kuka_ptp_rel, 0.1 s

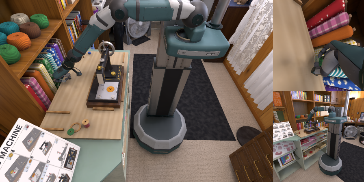R joints 85 80 58 0 -29, 124 -733 904, -29 -17 -94, 46 -89 2, 12, tips 17 26 106, 18 61 108, 6 44 68. Torso joints 838. Base. Camera 807 -253 1606, -66 0 -75, -3 100 2

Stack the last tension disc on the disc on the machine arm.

PTP_REL {A1 -0.04, A2 -1.26, A3 1.84, A4 -0.47, A5 0.15}
GRIP(9.9)
